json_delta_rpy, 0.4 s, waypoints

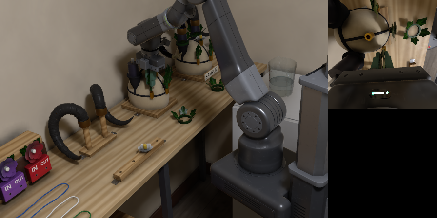R 592 28 1016, 11 2 -99, -98 -18 -11, 12. Base. Camera -696 945 1796, 69 -52 -50, -64 -77 -8

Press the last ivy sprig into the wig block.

{"arm": {"position": {"x": -0.7, "y": 0.1, "z": -8.9}, "rotation": {"roll": 0.0, "pitch": 0.1, "yaw": 0.0}, "grip": 0.09}, "base": {"forward": 0.0, "left": 0.1, "turn_left": 0.0}}
